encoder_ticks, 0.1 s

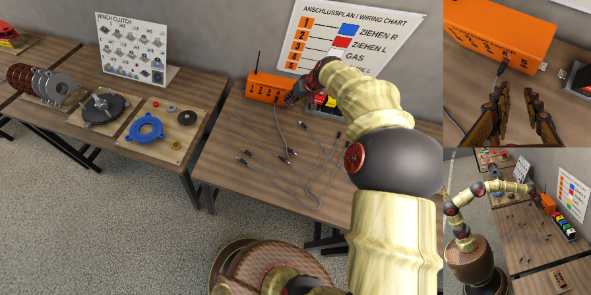R joints -10 0 60 54 14 42 -28, 742 164 117, 39 22 -89, 50 -87 0, 25. Torso joints 83. Base. Camera 41 219 740, 48 20 -85, 38 -93 0
1940,2043,2733,2658,2202,2527,1725,25,83,0,0,2048

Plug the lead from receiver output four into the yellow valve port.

1984,2046,2741,2649,2280,2567,1532,25,83,0,0,2048
